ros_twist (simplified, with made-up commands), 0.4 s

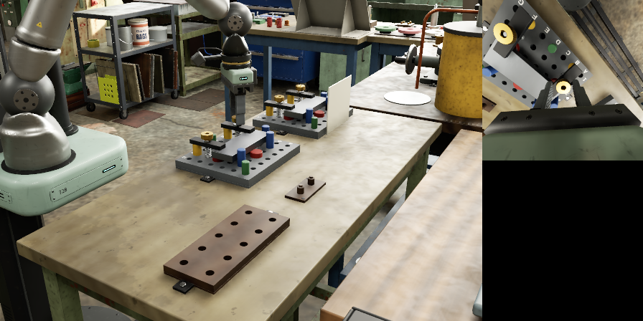R 396 303 80, 0 0 -100, -77 64 0, 37. Base. Camera 1055 -665 483, -51 76 -40, 83 55 -2

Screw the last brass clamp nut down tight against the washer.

twist: {linear: {x: 0.000, y: 0.001, z: 0.000}, angular: {x: 0.00, y: 0.00, z: 0.80}}
gripper: {position: 0.037}
cmd_vel: {linear: {x: 0.000, y: 0.000}, angular: {z: 0.000}}
